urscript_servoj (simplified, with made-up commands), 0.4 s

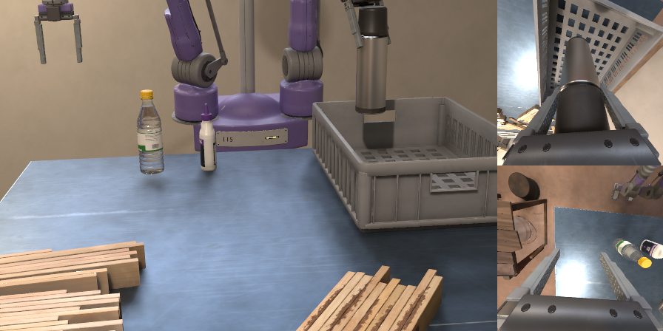R joints 41 19 74 5 84 -41, 392 -514 1100, 0 0 -100, 0 100 0, 80. L joints 8 0 76 -6 58 17, 495 272 1128, 39 17 -91, -38 92 1, 72. Torso joints 276. Camera 2208 -166 1357, -95 7 -30, 8 100 -3
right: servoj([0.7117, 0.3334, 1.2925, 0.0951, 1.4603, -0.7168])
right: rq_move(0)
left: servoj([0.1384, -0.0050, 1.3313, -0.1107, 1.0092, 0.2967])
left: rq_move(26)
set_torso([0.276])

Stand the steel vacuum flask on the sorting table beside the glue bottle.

right: servoj([0.7128, 0.3329, 1.2937, 0.0961, 1.4605, -0.7180])
left: servoj([-0.1098, -0.0594, 1.2389, -0.2537, 1.0512, 0.5788])
left: rq_move(57)
